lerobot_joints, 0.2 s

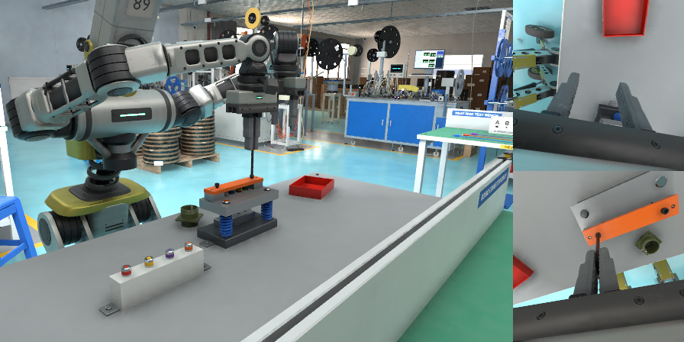R joints 112 -8 -90 57 -70 99 -105, 452 91 992, 0 0 -100, -15 -99 0, 5. L joints 141 63 -116 105 -63 104 -49, 374 310 1022, 0 0 -100, 100 0 0, 50. Torso joints 285. Base. Camera 1033 -564 1143, -63 74 -24, 75 66 2
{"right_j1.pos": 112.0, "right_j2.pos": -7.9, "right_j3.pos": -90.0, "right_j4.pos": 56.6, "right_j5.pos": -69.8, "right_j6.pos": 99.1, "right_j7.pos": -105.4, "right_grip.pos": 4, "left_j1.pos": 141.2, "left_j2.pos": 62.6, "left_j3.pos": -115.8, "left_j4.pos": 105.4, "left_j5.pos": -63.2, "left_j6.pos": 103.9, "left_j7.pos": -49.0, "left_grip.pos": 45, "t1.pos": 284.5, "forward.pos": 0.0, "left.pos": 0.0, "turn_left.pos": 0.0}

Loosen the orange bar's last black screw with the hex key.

{"right_j1.pos": 110.9, "right_j2.pos": -7.8, "right_j3.pos": -88.0, "right_j4.pos": 56.6, "right_j5.pos": -71.9, "right_j6.pos": 100.4, "right_j7.pos": -135.7, "right_grip.pos": 0, "left_j1.pos": 141.2, "left_j2.pos": 62.6, "left_j3.pos": -115.8, "left_j4.pos": 105.3, "left_j5.pos": -63.2, "left_j6.pos": 103.9, "left_j7.pos": -49.0, "left_grip.pos": 45, "t1.pos": 284.2, "forward.pos": 0.1, "left.pos": 0.0, "turn_left.pos": 0.0}
